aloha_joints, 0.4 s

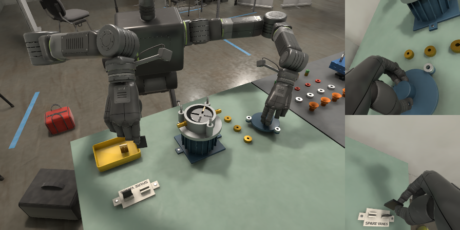R joints 121 22 -92 74 -104 82 -121, 647 -91 1029, 0 0 -100, 100 -10 0, 0, tips 15 40 124, 16 55 125, 6 45 64, -10 42 57, -22 41 51. L joints 123 84 -117 104 109 -53 -30, 471 385 845, 0 0 -100, -73 68 0, 28, tips 15 -25 124, 24 -68 125, 6 -68 125, -10 -43 56, -22 -42 51. Torso joints 177. Base. Camera 1037 -51 1417, -76 10 -65, 17 98 -5
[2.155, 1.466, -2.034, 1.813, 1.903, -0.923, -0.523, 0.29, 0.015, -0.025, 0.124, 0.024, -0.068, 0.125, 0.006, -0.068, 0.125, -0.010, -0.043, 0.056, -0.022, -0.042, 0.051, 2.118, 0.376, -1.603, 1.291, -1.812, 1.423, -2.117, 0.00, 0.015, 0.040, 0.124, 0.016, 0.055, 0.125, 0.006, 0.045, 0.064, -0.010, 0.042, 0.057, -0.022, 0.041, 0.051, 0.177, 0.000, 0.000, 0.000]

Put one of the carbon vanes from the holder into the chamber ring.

[2.158, 1.467, -2.031, 1.815, 1.902, -0.928, -0.520, 0.13, 0.018, -0.049, 0.117, 0.022, -0.054, 0.120, 0.006, -0.058, 0.121, -0.010, -0.044, 0.056, -0.021, -0.042, 0.051, 2.211, 0.218, -1.630, 1.394, -1.773, 1.614, -1.714, 0.00, 0.016, 0.047, 0.122, 0.017, 0.048, 0.123, 0.006, 0.045, 0.063, -0.010, 0.042, 0.057, -0.021, 0.041, 0.052, 0.176, 0.000, 0.000, 0.000]
